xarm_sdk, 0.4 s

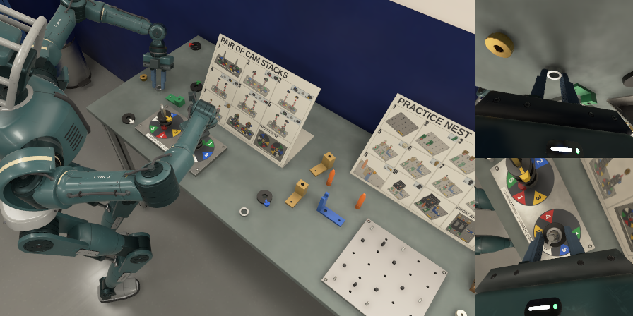R 472 -29 89, -11 43 -90, 97 25 0, 42. L 410 328 18, -23 -38 -90, 86 -51 0, 27. Base. Camera 356 -829 1038, 19 56 -81, 95 -32 0
right.set_servo_cartesian([471.6, -29.0, 89.4, -180.0, -26.1, 104.3])
right.set_gripper_position(323)
left.set_servo_cartesian([410.4, 327.8, 18.1, -179.9, 26.3, 59.2])
left.set_gripper_position(207)
base.move(0.0, 0.0, 0.0)

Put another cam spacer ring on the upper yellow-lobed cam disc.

right.set_servo_cartesian([471.7, -29.2, 125.8, -179.9, -26.0, 104.2])
right.set_gripper_position(516)
left.set_servo_cartesian([409.9, 325.9, 62.0, -179.9, 26.3, 59.2])
left.set_gripper_position(138)
base.move(0.2, -0.1, 0.0)
